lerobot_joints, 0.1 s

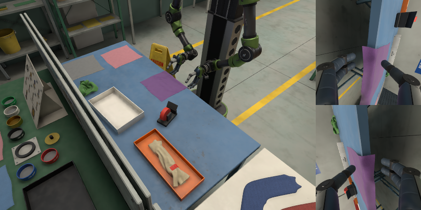R joints -88 -26 79 -99 -95 -53, 313 -101 0, 87 0 -50, -50 0 -87, 59, tips 0 -39 145, 12 37 146, -12 37 146. L joints -88 -28 80 -99 -95 -53, 312 112 0, 86 0 -51, 51 0 86, 59, tips 0 39 146, 12 -38 147, -12 -37 147. Torso joints 697. Base. Camera 1140 888 944, -40 -57 -72, -80 60 -3
{"right_j1.pos": -88.4, "right_j2.pos": -26.1, "right_j3.pos": 79.2, "right_j4.pos": -99.1, "right_j5.pos": -94.7, "right_j6.pos": -53.3, "right_grip.pos": 47, "right_thumb_x.pos": 0.0, "right_thumb_y.pos": -38.7, "right_thumb_z.pos": 145.4, "right_index_x.pos": 11.5, "right_index_y.pos": 37.1, "right_index_z.pos": 146.3, "right_middle_x.pos": -11.5, "right_middle_y.pos": 37.3, "right_middle_z.pos": 146.4, "left_j1.pos": -88.4, "left_j2.pos": -27.6, "left_j3.pos": 80.2, "left_j4.pos": -98.7, "left_j5.pos": -94.6, "left_j6.pos": -53.0, "left_grip.pos": 47, "left_thumb_x.pos": 0.0, "left_thumb_y.pos": 38.6, "left_thumb_z.pos": 145.7, "left_index_x.pos": 11.5, "left_index_y.pos": -37.6, "left_index_z.pos": 146.7, "left_middle_x.pos": -11.5, "left_middle_y.pos": -37.4, "left_middle_z.pos": 146.6, "t1.pos": 697.5, "forward.pos": 0.0, "left.pos": 0.0, "turn_left.pos": 0.0}

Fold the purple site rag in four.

{"right_j1.pos": -87.7, "right_j2.pos": -25.9, "right_j3.pos": 78.8, "right_j4.pos": -99.5, "right_j5.pos": -94.2, "right_j6.pos": -53.0, "right_grip.pos": 47, "right_thumb_x.pos": 0.0, "right_thumb_y.pos": -38.9, "right_thumb_z.pos": 145.4, "right_index_x.pos": 11.5, "right_index_y.pos": 37.5, "right_index_z.pos": 146.3, "right_middle_x.pos": -11.5, "right_middle_y.pos": 37.7, "right_middle_z.pos": 146.4, "left_j1.pos": -87.7, "left_j2.pos": -27.4, "left_j3.pos": 79.8, "left_j4.pos": -99.1, "left_j5.pos": -94.1, "left_j6.pos": -52.6, "left_grip.pos": 47, "left_thumb_x.pos": 0.0, "left_thumb_y.pos": 38.7, "left_thumb_z.pos": 145.7, "left_index_x.pos": 11.5, "left_index_y.pos": -37.7, "left_index_z.pos": 146.8, "left_middle_x.pos": -11.5, "left_middle_y.pos": -37.4, "left_middle_z.pos": 146.6, "t1.pos": 697.5, "forward.pos": -0.2, "left.pos": 0.0, "turn_left.pos": 0.0}
